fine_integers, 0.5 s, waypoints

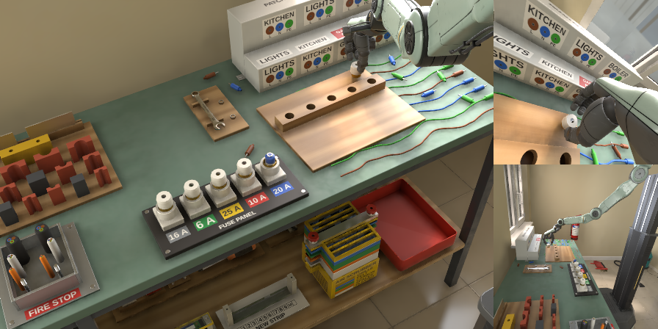R 724 -276 60, 0 1 -100, 95 -31 -1, 39, tips 20 28 149, 30 86 150, 8 87 150, -13 49 79. Base. Camera -283 536 975, 64 -29 -71, -47 -88 -6
72368,-27624,6040,-25338,-18456,8,3949,1979,2758,14893,3045,8562,15015,776,8672,14961,-1335,4894,7938,0,0,0

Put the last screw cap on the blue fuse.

72351,-27618,4572,-25355,-18456,4,3942,1979,2658,14893,3045,8549,15008,777,8497,14933,-1335,4794,7938,-6,0,4
